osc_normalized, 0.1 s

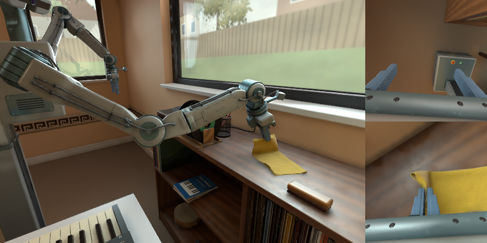R 784 -577 71, 45 -6 -89, -39 -91 -13, 4. L 450 378 182, 0 0 -100, 0 -100 0, 110. Camera 165 -982 355, 49 82 -30, 85 -53 -3

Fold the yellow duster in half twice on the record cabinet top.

[-0.028, -0.073, 0.041, 0.097, -0.039, 0.001, 0.95, 0.000, 0.000, 0.000, 0.000, 0.000, 0.000, -1.00]
